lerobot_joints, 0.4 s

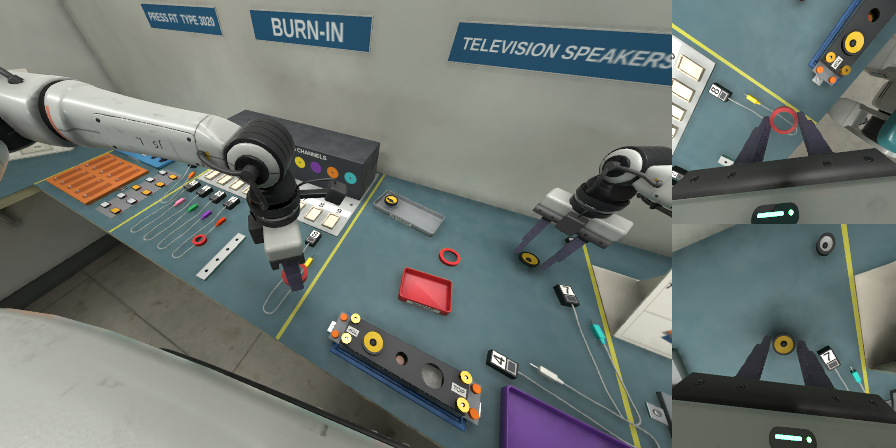R joints 84 38 -92 56 -91 83 55, 596 -345 33, 0 0 -100, -60 -80 0, 50. L joints 107 48 -106 130 -84 80 22, 339 173 106, 0 0 -100, -84 -55 0, 50. Torso joints 329. Base. Camera 145 24 497, 64 21 -74, 31 -95 0
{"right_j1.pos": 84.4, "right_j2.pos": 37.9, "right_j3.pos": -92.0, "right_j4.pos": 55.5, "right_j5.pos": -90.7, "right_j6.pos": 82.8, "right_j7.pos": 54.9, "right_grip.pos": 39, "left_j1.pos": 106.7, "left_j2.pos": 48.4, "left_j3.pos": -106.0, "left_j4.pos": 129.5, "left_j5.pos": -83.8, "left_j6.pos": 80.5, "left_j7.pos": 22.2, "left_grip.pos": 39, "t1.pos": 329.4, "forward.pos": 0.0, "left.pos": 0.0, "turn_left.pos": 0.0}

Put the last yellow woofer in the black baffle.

{"right_j1.pos": 84.1, "right_j2.pos": 37.9, "right_j3.pos": -92.1, "right_j4.pos": 55.7, "right_j5.pos": -90.8, "right_j6.pos": 82.5, "right_j7.pos": 55.2, "right_grip.pos": 44, "left_j1.pos": 106.7, "left_j2.pos": 48.4, "left_j3.pos": -106.0, "left_j4.pos": 129.5, "left_j5.pos": -83.8, "left_j6.pos": 80.5, "left_j7.pos": 22.2, "left_grip.pos": 35, "t1.pos": 329.3, "forward.pos": -0.1, "left.pos": -0.1, "turn_left.pos": 0.0}
